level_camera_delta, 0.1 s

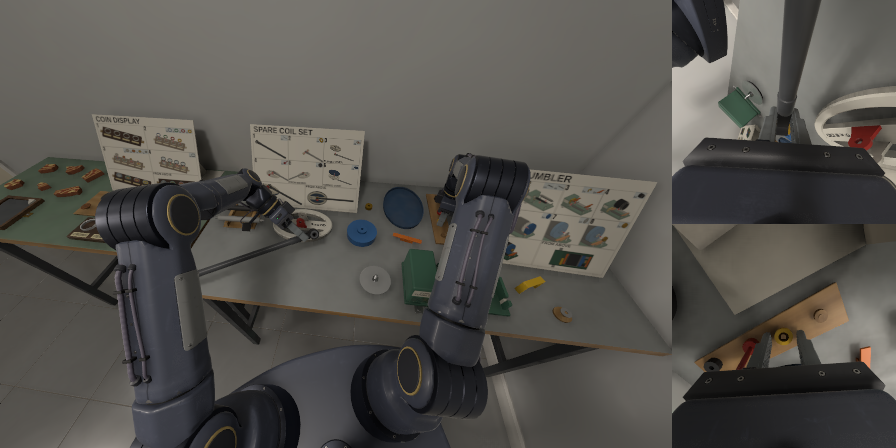R 392 617 554, 4 100 -3, -52 0 -85, 36. L -103 555 427, 66 71 -25, -34 58 75, 17. Base. Camera 649, 0 76 65, 100 0 0

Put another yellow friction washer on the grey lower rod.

R500500500500500500467 L500500500500500500483 B500500500
